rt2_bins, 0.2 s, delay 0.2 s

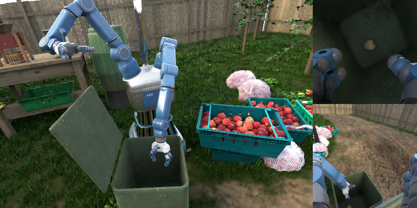R 364 -386 1056, 73 68 -12, 68 -73 7, 115, tips 0 -72 116, 15 70 117, -15 70 117. L 555 -105 424, 29 -18 -94, -66 -74 -7, 61, tips 0 43 116, 15 -40 118, -16 -40 118. Camera 1211 -261 1176, -85 22 -49, 30 95 -10

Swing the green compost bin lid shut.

0 129 124 122 134 136 126 11 128 134 128 128 122 128 128 122 128 126 129 140 128 128 128 94 128 132 128 128 124 128 128 123 128
